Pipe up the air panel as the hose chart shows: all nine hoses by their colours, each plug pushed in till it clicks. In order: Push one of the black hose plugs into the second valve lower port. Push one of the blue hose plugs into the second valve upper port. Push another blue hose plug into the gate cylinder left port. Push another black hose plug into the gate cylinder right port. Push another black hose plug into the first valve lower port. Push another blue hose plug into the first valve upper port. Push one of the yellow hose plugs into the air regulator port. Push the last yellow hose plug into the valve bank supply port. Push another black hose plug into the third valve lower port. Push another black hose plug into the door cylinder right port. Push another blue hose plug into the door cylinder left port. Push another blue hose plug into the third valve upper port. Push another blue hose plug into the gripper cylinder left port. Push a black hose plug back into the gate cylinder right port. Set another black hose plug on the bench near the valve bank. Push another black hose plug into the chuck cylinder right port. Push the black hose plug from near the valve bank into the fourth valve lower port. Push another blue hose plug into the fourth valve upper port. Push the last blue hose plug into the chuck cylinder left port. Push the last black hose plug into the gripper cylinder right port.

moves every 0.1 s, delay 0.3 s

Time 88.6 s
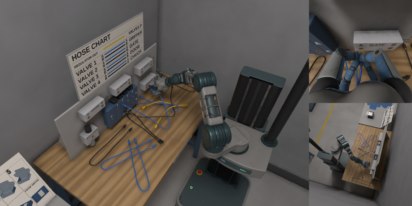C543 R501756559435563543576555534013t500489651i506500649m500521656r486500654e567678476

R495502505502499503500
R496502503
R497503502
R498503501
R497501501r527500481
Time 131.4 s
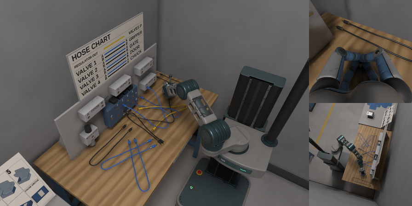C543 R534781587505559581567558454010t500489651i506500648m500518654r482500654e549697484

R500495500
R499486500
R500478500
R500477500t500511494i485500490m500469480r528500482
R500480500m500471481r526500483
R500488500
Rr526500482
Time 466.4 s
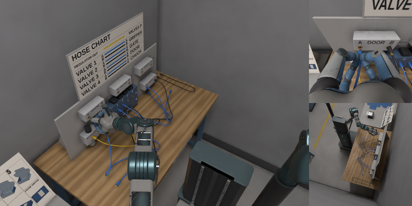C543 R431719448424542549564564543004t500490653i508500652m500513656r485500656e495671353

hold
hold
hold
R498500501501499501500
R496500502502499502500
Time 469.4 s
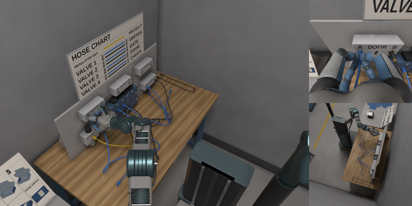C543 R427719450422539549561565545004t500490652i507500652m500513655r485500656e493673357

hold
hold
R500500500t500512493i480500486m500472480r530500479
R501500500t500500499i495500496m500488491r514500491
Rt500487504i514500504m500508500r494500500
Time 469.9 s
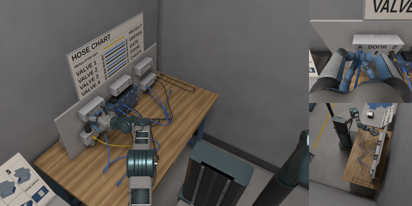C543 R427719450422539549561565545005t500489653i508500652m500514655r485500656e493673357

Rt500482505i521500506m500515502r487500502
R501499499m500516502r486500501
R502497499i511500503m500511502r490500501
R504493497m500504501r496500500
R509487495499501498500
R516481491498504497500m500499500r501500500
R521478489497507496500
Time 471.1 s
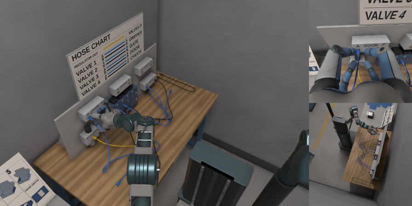C543 R439709445434547558571563531038t500472658i528500658m500529657r472500657e495664342

R521498492497518497500
R521503492497519497500
R519507492497520498500
R517510492497520499500
R517511492497520499500
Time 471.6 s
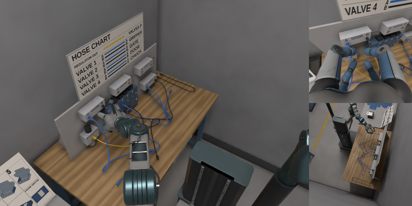C543 R451707441455552572579561505038t500472658i528500658m500529657r472500657e494658325

R517512492498519498500
R516512492498519498500
R516512492497520499500
R516512492497520499500
R516513492498520499500
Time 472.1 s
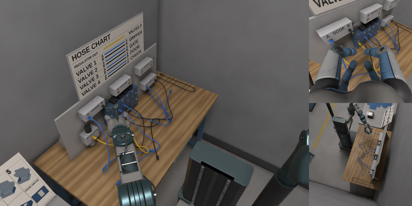C543 R462713437486557581576559472038t500472658i528500658m500529657r472500657e491657318

R514515493498519499500
R511518494498519499500
R509520495498520500500
R507522495499520500500
R507523494499519500500
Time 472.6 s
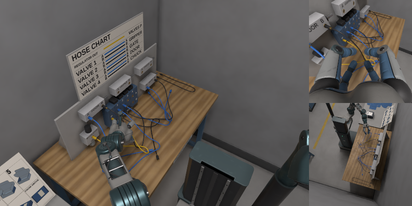C543 R471721433515561578561557444038t500472658i528500658m500529657r472500657e485660320

R508523495499519500500e478518518
R508523495498519500500e477519521
R508523495498519500500e478520521
R507522495499519500500e478519522
R507519496499517500500e481518521
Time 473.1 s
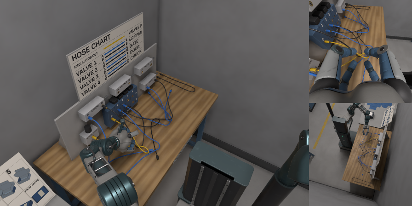C543 R476732430538562568539556427038t500472658i528500658m500529657r472500657e474667329

R506516497499514500500e485516518
R504510498499508500500e492511510
R501505499500504500500e496507504
hold
hold
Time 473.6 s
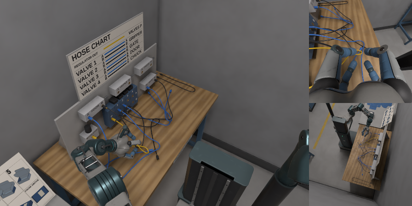C543 R480742427556564552515554417038t500472658i528500658m500529657r472500657e466676338

hold
hold
R507502505499503500500
R514504511499506500500
R523507519500510501500
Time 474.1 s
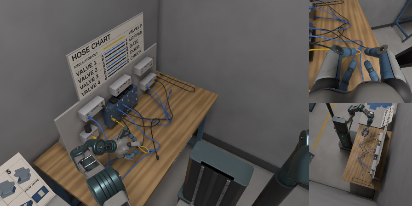C543 R480743427557564551513554417038t500472658i528500658m500529657r472500657e465677339

R530508524500514501500
R534509528500515501500
R533511528500515500500
R528514524500514500500
R521519521500512500500
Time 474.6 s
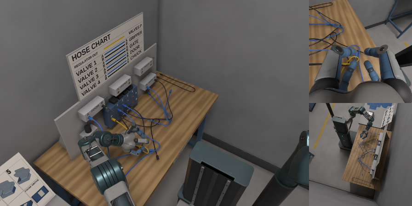C543 R495747438566565537493554416038t500472658i528500658m500529657r472500657e465682355

R512525517500509500500
R505529512500507500500
R501530510500505500500
R501529509500504500500
R501526506500503501500
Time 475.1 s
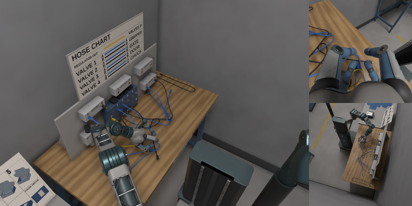C543 R503759447572565523478553418038t500472658i528500658m500529657r472500657e465694374

R501521503
R501515500
R500510500
hold
hold
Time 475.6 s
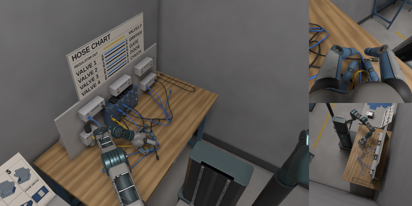C543 R504770449573566520474553419038t500472658i528500658m500529657r472500657e464707379

hold
hold
R499503504
R499506508
R499509509500499499500
R499509506
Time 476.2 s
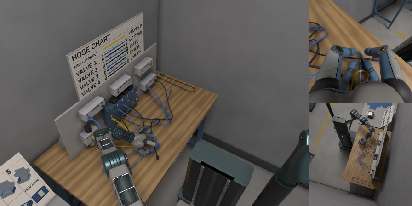C543 R503772450572566520474553419038t500472658i528500658m500529657r472500657e464709380

R499507501
R500505498
R500504495
R499503493r499500501
R498503492
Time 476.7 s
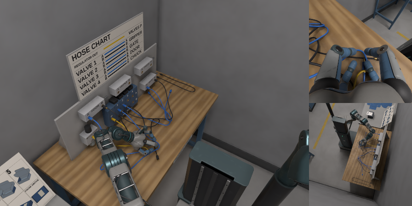C543 R503776452573565521475553419038t500472658i528500658m500529657r472500657e464713382

R497503492
R496503493
R495502494500500500500r501500500
R497503497m500502501
R499503499
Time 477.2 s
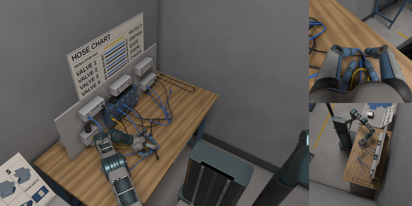C543 R501777448573565521475554419036t500472658i528500658m500527657r471500658e463714378

R499504501
R498504502m500503501r500500499
R498506502m500504502
R499508502m500505502
R499508502m500507503
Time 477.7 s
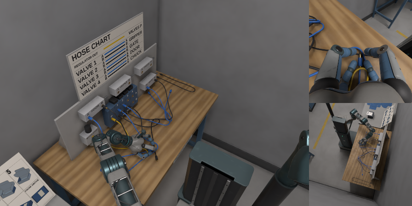C543 R501778448573565521475554419035t500472658i528500658m500525656r472500658e462716378

hold
Rm500510504
R500507503t500506500i494500500m500501503r504500501
Rt500503499i496500499m500502501r502500500
R500508503t500509496i486500494m500491496r512500495
Rt500516492i476500487m500479489r523500488
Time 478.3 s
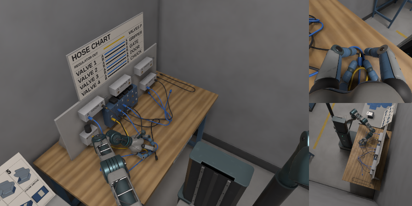C543 R501779448573565520475553419033t500472658i528500658m500524656r473500657e462717378

R500507502t500522488i467500479m500470482r533500480
Rt500517491i475500484m500471483r532500481
R501504501i484500490m500472483
hold
R501503501t500511494i485500490r531500481
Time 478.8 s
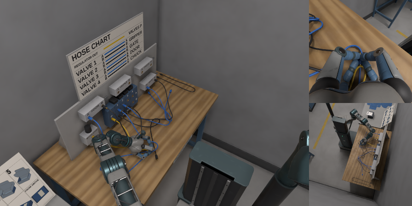C543 R500780448573566521475553419008t500489651i506500648m500516653r480500654e462718378

R501500501m500472482
R502496501i484500489
R503487502t500512493
R505477502r530500481
R507476502
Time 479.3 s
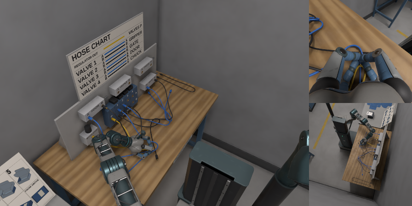C543 R500780448572566521475553419007t500489651i505500648m500514653r482500654e462718378

R506479502m500472481
R504488501
R501496500
hold
hold
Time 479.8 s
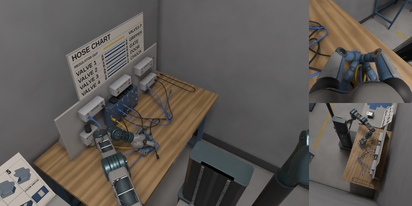C543 R503770449572566521475553419007t500489651i505500649m500514654r482500654e464711378

hold
hold
hold
hold
hold
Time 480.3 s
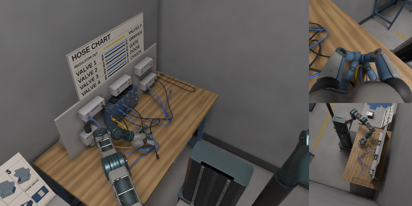C543 R503769449573565521475553419007t500489651i505500649m500514654r482500654e464711378

R501500500
hold
hold
hold
hold
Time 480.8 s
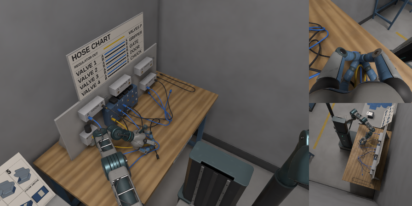C543 R503770449573565521475554419007t500489651i505500649m500514654r483500654e464711378

hold
hold
hold
hold
hold
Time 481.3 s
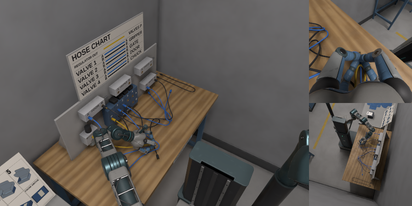C543 R503770449573565521475554419007t500489651i505500649m500514654r483500654e464711378

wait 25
R505499497500501501500
R511498493500503501500
R517497488500504501500
R520496485499505501500
R518494479499506502500t500513493
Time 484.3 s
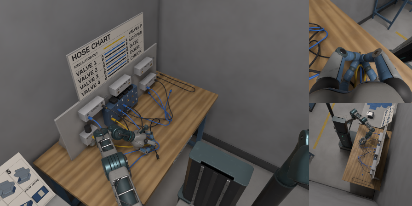C543 R506769447572566519473553420007t500489651i505500649m500514654r483500654e465711377

R510493475499505503500e507495484
R504492471500504503500
R503492470500505503500i483500488
R504492473499505503500
R505495480499504503500
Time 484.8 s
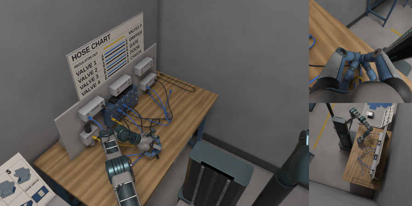C543 R512766436571569513464551422006t500489652i505500649m500514654r483500654e470708369

R508501495499502503500
R512507509499500504500
R514511518499500505500
R514511520499500505500
R514511520499499504500
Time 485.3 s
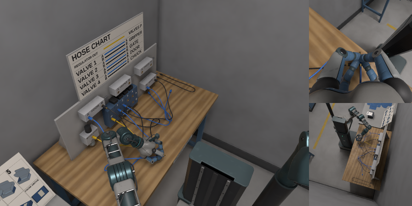C543 R516766430567574509458548423006t500489652i505500649m500514654r483500654e474706365

R513512518500499504500
R508512512500499504500
R504512506
R501513502500499502500
R501513501500500502500
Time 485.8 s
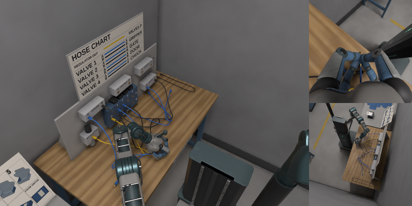C543 R522772439561579508454543422006t500489652i505500649m500514654r483500654e479709373

R500511500500500502500
R500509500t500512492i484500488m500473481
R500504500t500506496i492500495m500481488r521500488
Rt500493502i509500504m500499498r503500498e501505498
R500500500t500484505i522500508m500513503r490500503
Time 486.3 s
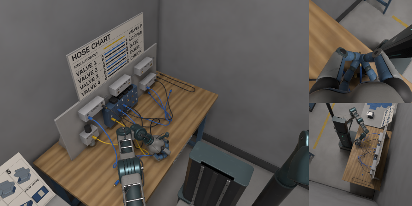C543 R523779440559581508453542422006t500489652i505500649m500514654r483500654e480713373

Rt500485505i522500508m500515504r488500503
Rm500515504r488500503
Rm500506502r495500501
Rm500501500
Rr501500500
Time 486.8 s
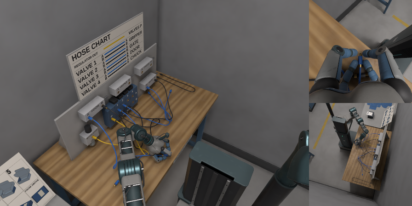C543 R523779440558581508453542422038t500472657i527500657m500529658r471500657e480713373

hold
hold
R500497500
R500494500
R499490499501499498500
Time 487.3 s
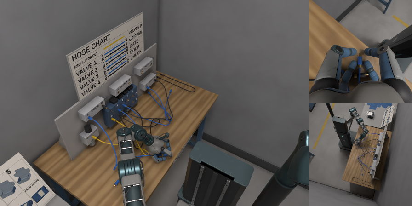C543 R523779440559581508454542422038t500472657i528500658m500529657r471500658e480713373

R497486499501498495500
R494485499502497490500
R493488499502496486500
R493492498502496487500
R495493499502497490500
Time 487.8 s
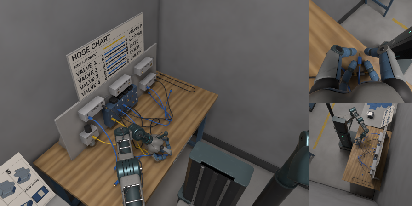C543 R521772440566574512461548421038t500472657i528500658m500529657r471500658e477711371

hold
hold
hold
hold
R499505500499502504500
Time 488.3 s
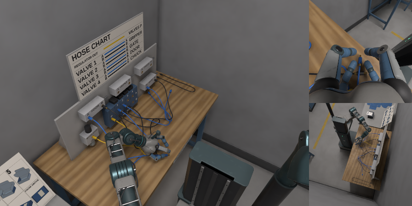C543 R520770439574566516470553421038t500472657i528500658m500529657r471500658e473712370

R499511501498503509500
R500516502498503510500
R500517501498502510500
R499515500499501506500
R500512500
R500509500
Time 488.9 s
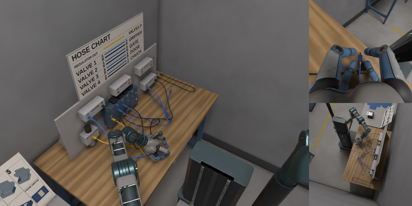C543 R519776440565575511460546421038t500472657i528500658m500529657r471500658e476713372

R500506500
R501506500
R500506500r497500501
Rm500504502r496500502
Rt500506500i494500500m500499502r502500502
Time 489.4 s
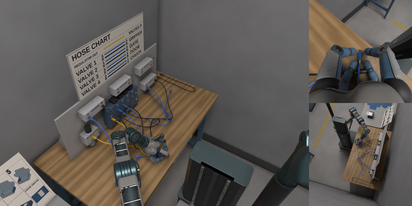C543 R519779440564576511459546421035t500472657i528500658m500526656r474500656e476715372

R501506499t500503500i496500499m500501501r500500501
R501507499t500509496i486500494m500490496r510500496
Rt500516492i475500487m500479489r521500489
R501506500t500517491i474500486m500478488r524500487
Rt500515492i478500486m500477486r525500484
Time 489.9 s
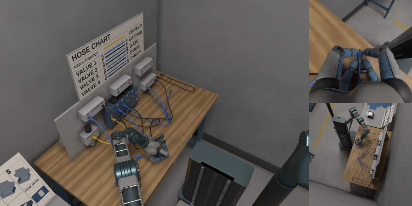C543 R519780440563577511459546421027t500476657i524500657m500522656r478500656e476715372

R500503500500500500500t500511494i482500488m500475484r528500482
Rt500511494i482500488m500475484
Rt500511494r528500482
Rm500474483
R500502499t500512493i481500487r529500481
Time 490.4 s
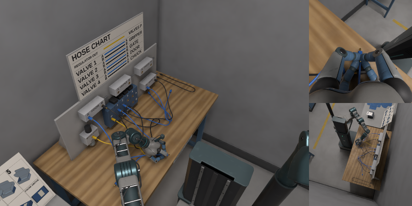C543 R519781440563577511458545421006t500489651i507500649m500514652r484500654e477716372

R500499499
R500494500500500499500
R500484500501500497500
R500477500501500495500m500473482
R499476500501500493500
R500480500501500493500
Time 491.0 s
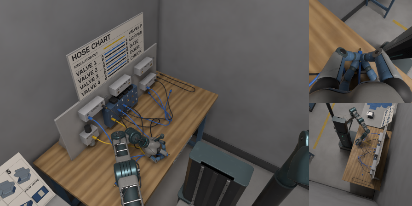C543 R519777440565575511460547421006t500489651i507500650m500514653r484500654e476714372

R500488500501500495500r530500480
hold
hold
Ri481500487
hold
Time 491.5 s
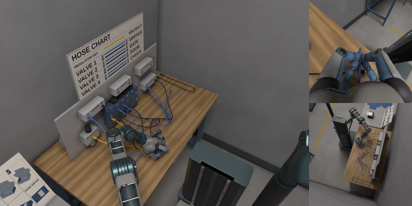C543 R519770440571569513464551422006t500489651i507500650m500514653r484500654e473711372

R500497500500498500500
R499493500500495499500
R498487500501491499500
R497483500501487499500
R497480500501484498500
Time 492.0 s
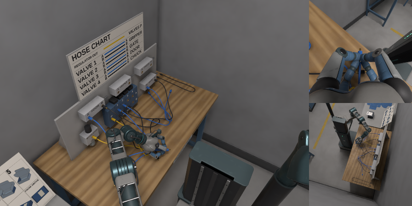C543 R519768440571569516468551420006t500489651i506500650m500514653r484500655e473710371

R497478500501483498500
R497478500501483498500
R497478500501483498500e515491471
R497479500501484498500
R497481501501485499500
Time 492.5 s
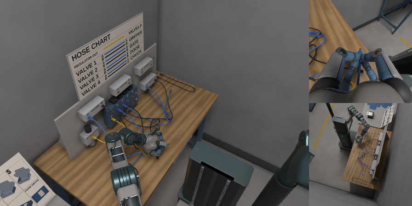C543 R517758441566567535492553416006t500489651i506500650m500514653r484500655e478704355

R498487501501489499500
R499491500501493499500
R499496500
R500498500500499500500
R500500500
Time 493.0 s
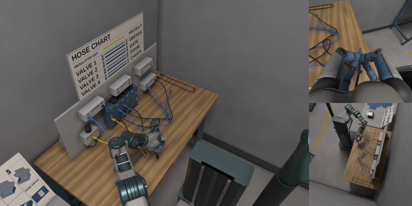C543 R516749441557564551513554417006t500489651i506500650m500514653r484500655e486700344

hold
hold
hold
B493500501
B480500501
B465500500
